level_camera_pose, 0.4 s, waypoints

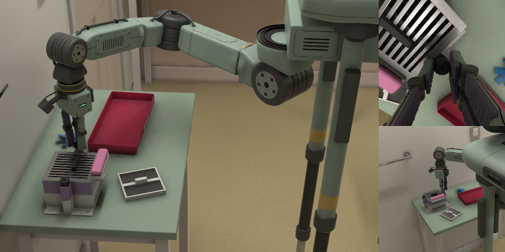R -275 846 1241, 0 100 0, -64 0 77, 20. Base. Camera 1690, 0 54 84, 100 0 0
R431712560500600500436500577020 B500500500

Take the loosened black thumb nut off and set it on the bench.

R431706562500600500474500597015
